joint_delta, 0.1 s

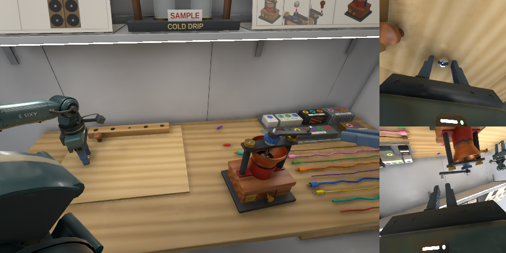R joints 81 48 -78 96 -61 34 -37, 560 -63 1009, 36 86 -37, -92 39 1, 14. L joints 83 101 -102 86 -87 72 -49, 278 631 781, -1 0 -100, -56 -83 1, 43. Torso joints 310. Base. Head 35 35. Camera 102 50 1254, 67 46 -58, 57 -82 0

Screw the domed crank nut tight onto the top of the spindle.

R500500500500500500500486 L500500500500500500500460 B500500500 E500500
